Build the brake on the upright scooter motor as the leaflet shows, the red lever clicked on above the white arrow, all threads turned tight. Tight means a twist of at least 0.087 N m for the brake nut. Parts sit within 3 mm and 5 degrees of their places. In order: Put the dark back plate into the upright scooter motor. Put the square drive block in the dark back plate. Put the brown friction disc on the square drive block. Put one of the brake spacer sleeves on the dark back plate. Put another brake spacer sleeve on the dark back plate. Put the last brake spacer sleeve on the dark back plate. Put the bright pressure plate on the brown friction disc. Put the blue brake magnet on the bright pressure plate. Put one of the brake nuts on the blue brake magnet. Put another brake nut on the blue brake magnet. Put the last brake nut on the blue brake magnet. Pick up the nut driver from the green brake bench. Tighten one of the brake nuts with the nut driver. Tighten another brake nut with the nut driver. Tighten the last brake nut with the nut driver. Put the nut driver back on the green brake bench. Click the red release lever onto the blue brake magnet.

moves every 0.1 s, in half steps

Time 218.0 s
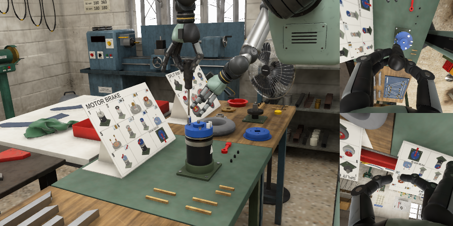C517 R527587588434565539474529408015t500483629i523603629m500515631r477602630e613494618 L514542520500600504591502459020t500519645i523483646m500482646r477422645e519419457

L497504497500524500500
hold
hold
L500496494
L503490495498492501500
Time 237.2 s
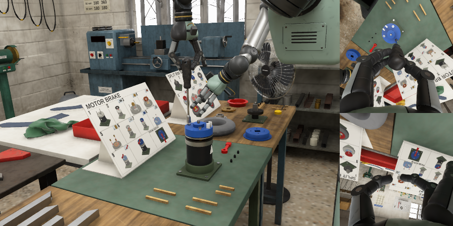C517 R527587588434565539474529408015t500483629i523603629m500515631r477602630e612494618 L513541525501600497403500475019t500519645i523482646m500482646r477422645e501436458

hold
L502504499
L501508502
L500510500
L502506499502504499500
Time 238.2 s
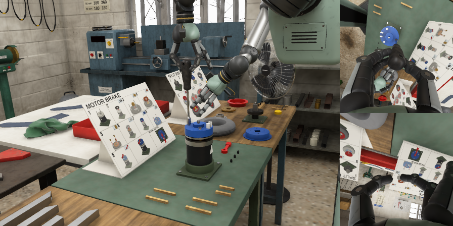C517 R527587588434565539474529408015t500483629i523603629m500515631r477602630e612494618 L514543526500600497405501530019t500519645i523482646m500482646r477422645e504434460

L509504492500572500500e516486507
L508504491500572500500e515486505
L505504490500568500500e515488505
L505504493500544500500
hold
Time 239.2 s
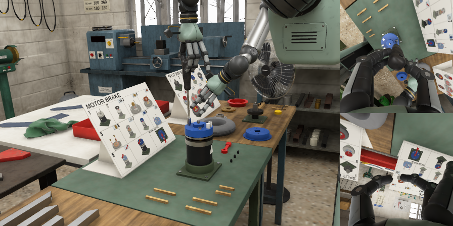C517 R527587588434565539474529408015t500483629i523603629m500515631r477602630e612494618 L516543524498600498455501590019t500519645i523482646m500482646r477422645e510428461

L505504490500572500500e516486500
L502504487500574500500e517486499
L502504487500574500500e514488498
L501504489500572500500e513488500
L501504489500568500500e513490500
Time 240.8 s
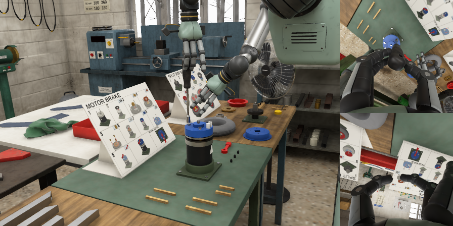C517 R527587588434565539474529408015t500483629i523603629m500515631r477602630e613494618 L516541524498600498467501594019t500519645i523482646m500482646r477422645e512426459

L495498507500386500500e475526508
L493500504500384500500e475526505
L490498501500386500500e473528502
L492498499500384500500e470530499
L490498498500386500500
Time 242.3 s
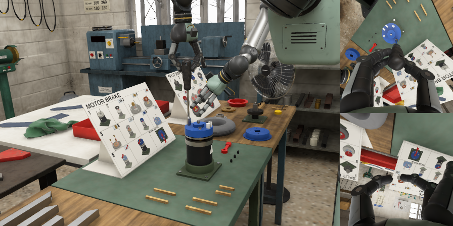C517 R527587588434565539474529408015t500483629i523603629m500515631r477602630e613494618 L513543525502600497404501473019t500519645i523482646m500482646r477422645e501437458

L503506497502504499500
L503504497500530500500
L506504498500558500500
L509504498500570500500
L509504495500572500500e519484510
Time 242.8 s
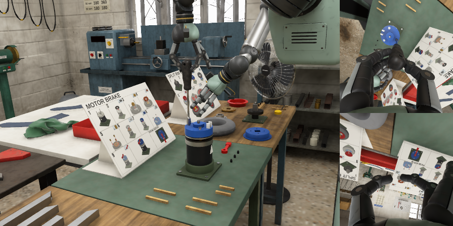C517 R527587588434565539474529408015t500483629i523603629m500515631r477602630e613494618 L514543525501600497400501508019t500518645i523482646m500482646r477422645e503435459

L508504494500572500500e521482509
L508504494500574500500e518484509
L508504494500574500500e516486507
L506504492500568500500e515488505
L505504493500544500500
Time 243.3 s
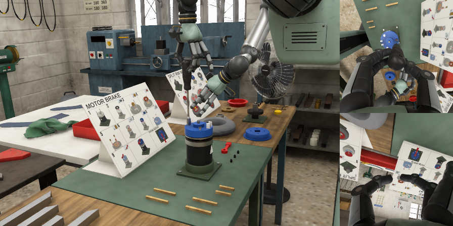C517 R527587588434565539474529408015t500483629i523603629m500515631r477602630e612494618 L515543524499600497429501570019t500518645i523482646m500482646r477422645e508430461

hold
hold
L502502493500530500500
L505502490500560500500
L507504489500572500500
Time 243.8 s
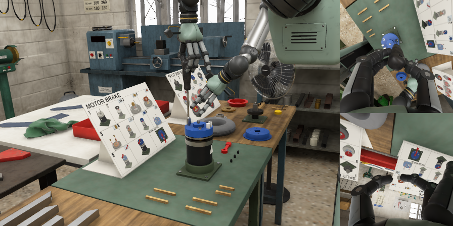C517 R527587588434565539474529408015t500483629i523603629m500515631r477602630e612494618 L516543524498600497454501589019t500518645i523482646m500482646r477422645e510428461

L507502489502574499500e517486501
L504502489500574500500
L501502489500572500500
L501502489500572500500
L501502489500568500500
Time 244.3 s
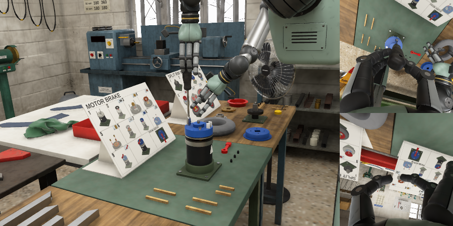C517 R527587588434565539474529408015t500483629i523603629m500515631r477602630e612494618 L516543522497600499513501599019t500518645i523482646m500482646r477422645e514424460

L501502492500542500500
L500502494500516500500
hold
hold
L502500493500530500500e510494502
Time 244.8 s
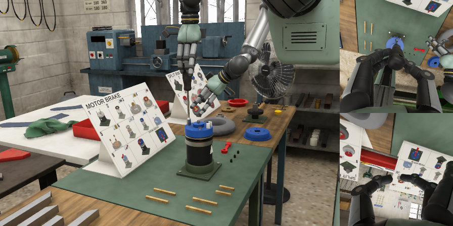C517 R527587588434565539474529408015t500483629i523603629m500515631r477602630e612494618 L516543522497600499534501594019t500519645i523482646m500482646r477422645e515423460

L499500490500562500500
L498500488501574502500e502496496
L498500491501570502500e489504493
L498498494500542500500
L499498496500514500500
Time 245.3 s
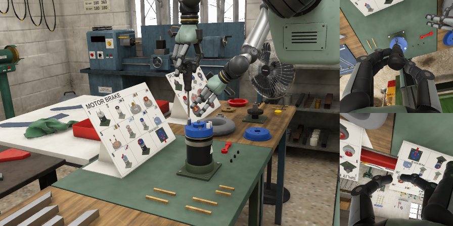C517 R527587588434565539474529408015t500483629i523603629m500515631r477602630e612494618 L516544520498600501577501564019t500519645i523482646m500481646r477422645e515422458

hold
hold
L500500494500520500500
L499500493500540500500
L496498493500546500500e489506496
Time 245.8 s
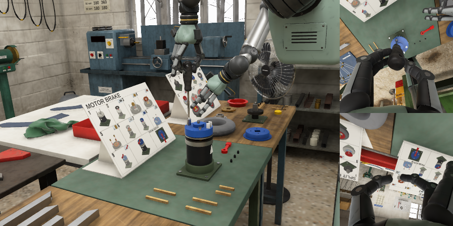C517 R527587588434565539474529408015t500483629i523603629m500515631r477602630e612494618 L516544520498600501586501552019t500519645i523482646m500481646r477422645e516422458

L498498494500542500500e482512494
L497500497500528500500
hold
L502498496
hold
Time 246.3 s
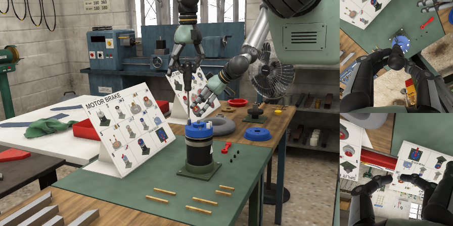C517 R527587588434565539474529408015t500483629i523603629m500515631r477602630e613494618 L515544520498600502594501533019t500519645i523482646m500481646r477422645e514423457

hold
hold
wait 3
L499500496501522502500
L498500494501538502500
L498498494500528500500
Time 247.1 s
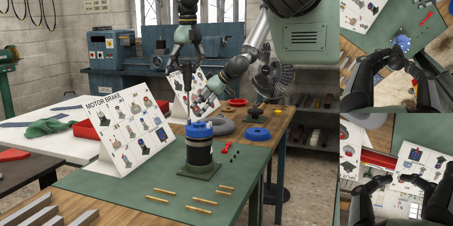C517 R527587588434565539474529408015t500483629i523603629m500515631r477602630e613494618 L515544519498600502598501518019t500519645i523482646m500481646r477422645e514422456

hold
Li500524489
hold
L502498496501504502500
L500500497501520502500e487510498
L497500497500534500500
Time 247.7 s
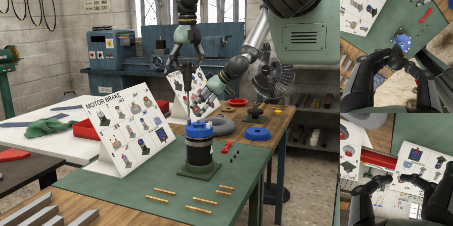C517 R527587588434565539474529408015t500483629i523603629m500515631r477602630e613494618 L514544519498600502599502514019t500519645i523482646m500481646r477422645e514423456

L497498497500528500500
hold
hold
hold
hold
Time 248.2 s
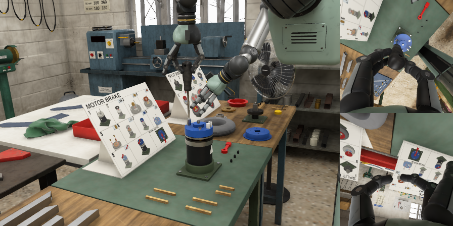C517 R527587588434565539474529408015t500483629i523603629m500515631r477602630e613494618 L514544519499600502600501499019t500519645i523482646m500481646r477422645e513423456

L499500496500514500500
L499500496500524500500
L499498496500518500500
hold
hold
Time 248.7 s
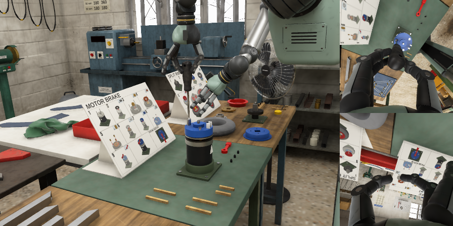C517 R527587588434565539474529408015t500483629i523603629m500515631r477602630e613494618 L514544519499600502599501488019t500519645i523482646m500481646r477422645e514423456

hold
L502488496
L503478497500494500500
L506468500501456502500
L508460501503416500500t500472486i500522491m500520492
L513468497502396499500
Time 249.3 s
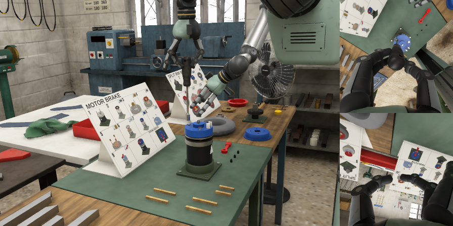C517 R527587588434565539474529408015t500483629i523603629m500515631r477602630e613494619 L514538520498600502598501521019t500518645i523482646m500481646r477422645e513422453

L510478499500392500500
L507486505500392500500
L505496506499392498500e485518513
L507500502499392498500e485518513
L510498497500392500500
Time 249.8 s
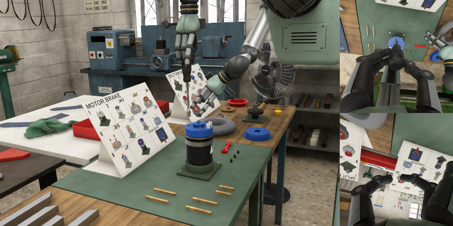C517 R527587588434565539474529408015t500483629i523603629m500515631r477602630e613494618 L516536521498600499533501594019t500518645i523482646m500481646r477422645e509426454

L512498490501392502500
L513498484500390500500e482518500
L511498482500390500500e480516496
L512498480500390500500e478518493
L512500477500394500500e477520488
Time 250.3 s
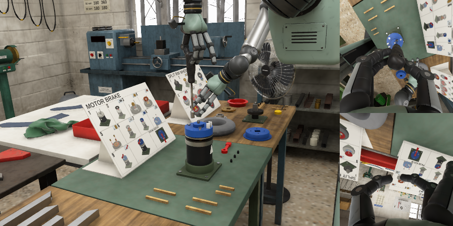C517 R527587588434565539474529408015t500483629i523603629m500515631r477602630e612494618 L519535518499600498436501577019t500518645i523482646m500481646r477422645e503431452

L512500474500394500500e479520484
L509498474500390500500e476520481
L506498474499392498500e476520481
L503498476499392498500e479518481
L502498480500390500500e479520481
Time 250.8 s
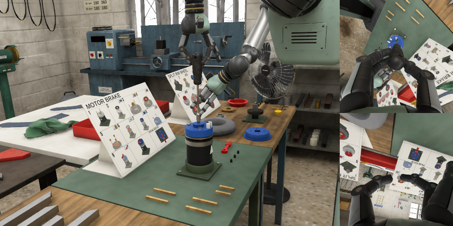C517 R527587588434565539474529408015t500483629i523603629m500515631r477602630e613494618 L521536513501600497400501496019t500518645i523482646m500481646r477422645e497436447

L497498484500392500500e480520483
L497498487500392500500e481520484
L495498488500390500500e484518485
L497500487500392500500e486518486
L498506486500390500500e482520489
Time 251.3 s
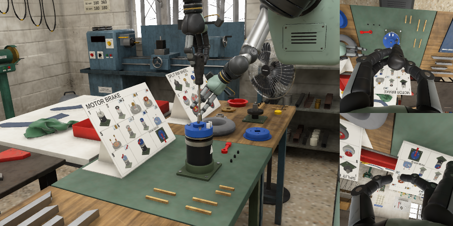C517 R527587588434565539474529408015t500483629i523603629m500515631r477602630e613494618 L520536509502600500460501408019t500518645i523482646m500481646r477422645e493441442

L500512487500390500500e482524491
L502516487500392500500e485524495
L505516488500400500500e486522496
L504508492502438499500e493512498
L503502495500478500500
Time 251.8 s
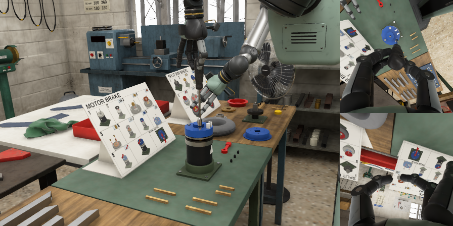C517 R527587588434565539474529408015t500483629i523603629m500515631r477602630e613494618 L520539507502600502544501410019t500518645i523482646m500481646r477422645e489446441

hold
L502498496500500500500
L500498497
L500506494503500500500
L502512493504500499500
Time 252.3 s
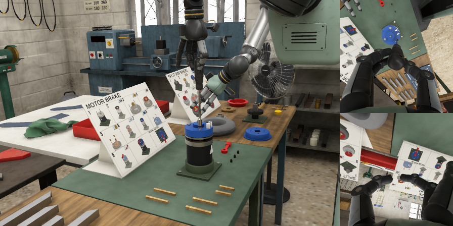C517 R527587588434565539474529408015t500483629i523603629m500515631r477602630e613494618 L520540507501600502547501412019t500518645i523482646m500481646r477422645e489446441

L502512493
L500508494502508499500
L500506500500548500500
L497506505500590503500
L495506507500608503500e510490518
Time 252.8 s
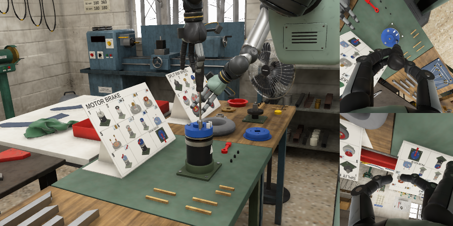C517 R527587588434565539474529408015t500483629i523603629m500515631r477602630e613494618 L520541507503600503516503401019t500518644i523482646m500481646r477422645e489447440

L498506507500614500500e511484517
L502506506500616500500
L504504505498614501500
L507504505498616501500e518484527
L510506505500616500500e519480526
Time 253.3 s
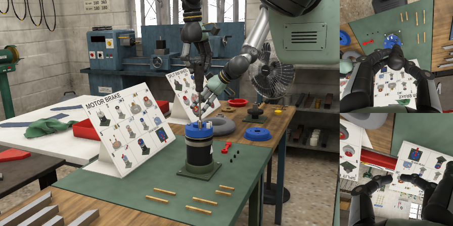C517 R527587588434565539474529408015t500483629i523603629m500515631r477602630e612494618 L520542510504600499421502439019t500518644i523482646m500481646r477422645e492442445

L510504502500614500500t500474487i500523490e519480523
L510504499501614502500e518482521
L512504498501612502500e518482519
L513506494500612500500e520482517
L512504492500614500500e520480512
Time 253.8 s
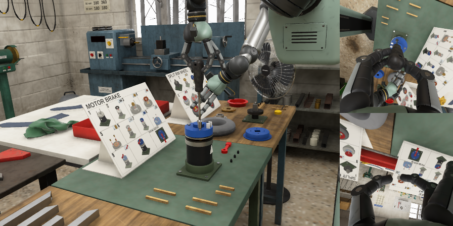C517 R527587588434565539474529408015t500483629i523603629m500515631r477602630e612494618 L523542511501600496408503539019t500518644i523482646m500481646r477422645e498436450

L511504491500614500500e518480509
L508504488501614502500e517482504
L507504486501614502500e516484500
L507504486500616500500e513484497
L505504485500614500500e512486495
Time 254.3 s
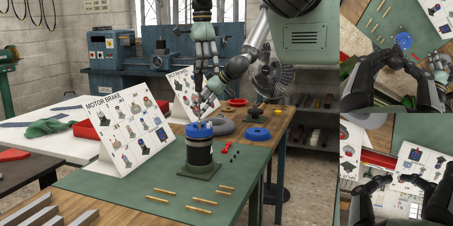C517 R527587588434565539474529408015t500483629i523603629m500515631r477602630e613494618 L525542509497600497489503599019t500518644i523482646m500481646r477422645e503431450

L501504486500614500500e509486489
L499504483500616500500e507488486
L496504485500616500500e505490485
L494504487500614500500e504492483
L492504488500614500500e503494485
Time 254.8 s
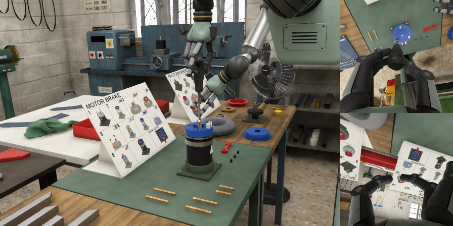C517 R527587588434565539474529408015t500483629i523603629m500515631r477602630e613494618 L524542506496600501581503558019t500518644i523482646m500481646r477422645e505427446

L492504488500616500500e501494486
L491504492500614500500e501496489
L489504493500612500500e502498493
L489504496498614501500e503496497
L490504498498608501500e504498502
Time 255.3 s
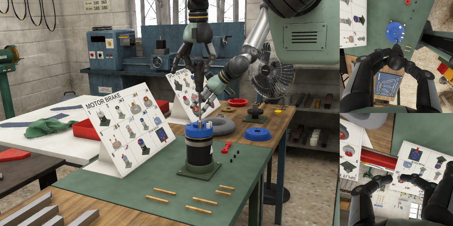C517 R527587588434565539474529408015t500483629i523603629m500515631r477602630e612494618 L522542506499600504591503458019t500518644i523482646m500481646r477422645e507424442

L495504497500568500500e503500503
L500504497500524500500
hold
hold
L499496496
